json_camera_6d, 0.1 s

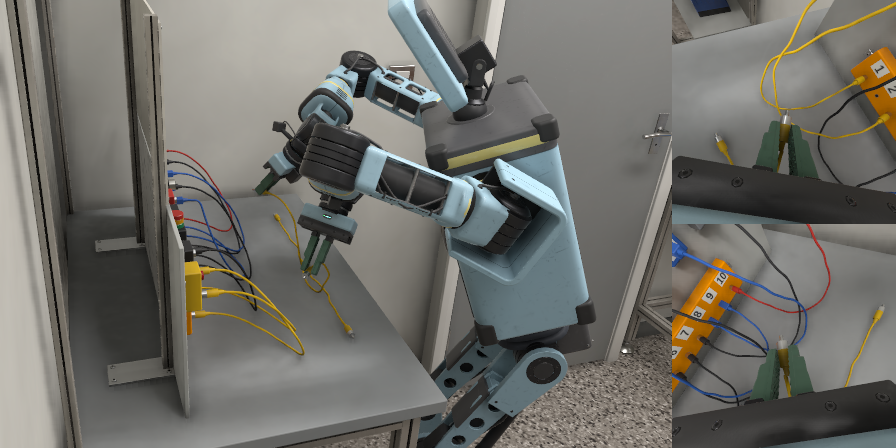R -178 -87 1659, -64 58 51, 46 -25 85, 12. L -52 88 1388, -37 92 -13, -91 -33 25, 12. Base. Camera 848, 7 -89 -44
{"right": {"position": [-0.178, -0.087, 1.659], "rotation": [-0.618, -0.779, 0.107, 0.458, -0.247, 0.854], "gripper": 0.012}, "left": {"position": [-0.052, 0.088, 1.388], "rotation": [-0.187, -0.211, -0.959, -0.912, -0.326, 0.250], "gripper": 0.012}, "base": [0.000, 0.000, 0.000]}

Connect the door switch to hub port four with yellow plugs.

{"right": {"position": [-0.190, -0.085, 1.601], "rotation": [-0.682, -0.731, -0.015, 0.252, -0.253, 0.934], "gripper": 0.000}, "left": {"position": [-0.085, 0.066, 1.409], "rotation": [-0.329, -0.244, -0.913, -0.795, -0.451, 0.407], "gripper": 0.000}, "base": [0.000, 0.000, 0.000]}
